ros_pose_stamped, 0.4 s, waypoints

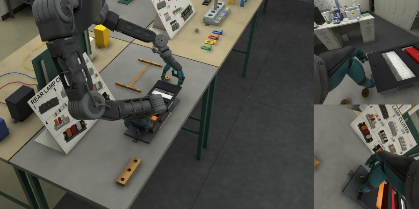R 252 -91 80, 4 21 -98, -99 14 -1, 72, tips 15 3 124, 24 90 125, 6 90 125, -10 40 66. L 345 268 79, -10 -39 -91, -99 17 4, 73, tips 15 -3 124, 24 -91 125, 7 -91 125, -10 -40 66. Base. Camera 587 -1222 1280, -15 73 -67, 98 20 0
right_pose: {position: {x: 0.2522, y: -0.0913, z: 0.0795}, orientation: {x: -0.652, y: 0.750, z: 0.068, w: 0.085}}
right_gripper: {position: 0.0723}
right_thumb: {thumb_x: 0.0149, thumb_y: 0.0030, thumb_z: 0.1241}
right_index: {index_x: 0.0236, index_y: 0.0903, index_z: 0.1249}
right_middle: {middle_x: 0.0065, middle_y: 0.0904, middle_z: 0.1254}
right_ring: {ring_x: -0.0099, ring_y: 0.0401, ring_z: 0.0655}
left_pose: {position: {x: 0.3448, y: 0.2683, z: 0.0794}, orientation: {x: 0.635, y: -0.744, z: 0.119, w: 0.170}}
left_gripper: {position: 0.0728}
left_thumb: {thumb_x: 0.0149, thumb_y: -0.0028, thumb_z: 0.1243}
left_index: {index_x: 0.0241, index_y: -0.0906, index_z: 0.1249}
left_middle: {middle_x: 0.0066, middle_y: -0.0907, middle_z: 0.1249}
left_ring: {ring_x: -0.0101, ring_y: -0.0401, ring_z: 0.0660}
base: {forward: 0.0000, left: 0.0000, turn_left: 0.000}

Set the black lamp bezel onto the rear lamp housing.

right_pose: {position: {x: 0.2541, y: -0.0849, z: 0.0781}, orientation: {x: -0.652, y: 0.750, z: 0.067, w: 0.086}}
right_gripper: {position: 0.0726}
right_thumb: {thumb_x: 0.0149, thumb_y: 0.0029, thumb_z: 0.1241}
right_index: {index_x: 0.0236, index_y: 0.0905, index_z: 0.1249}
right_middle: {middle_x: 0.0064, middle_y: 0.0906, middle_z: 0.1254}
right_ring: {ring_x: -0.0099, ring_y: 0.0401, ring_z: 0.0656}
left_pose: {position: {x: 0.3429, y: 0.2619, z: 0.0778}, orientation: {x: 0.635, y: -0.744, z: 0.118, w: 0.169}}
left_gripper: {position: 0.0727}
left_thumb: {thumb_x: 0.0151, thumb_y: -0.0023, thumb_z: 0.1242}
left_index: {index_x: 0.0236, index_y: -0.0907, index_z: 0.1258}
left_middle: {middle_x: 0.0058, middle_y: -0.0912, middle_z: 0.1248}
left_ring: {ring_x: -0.0101, ring_y: -0.0401, ring_z: 0.0654}
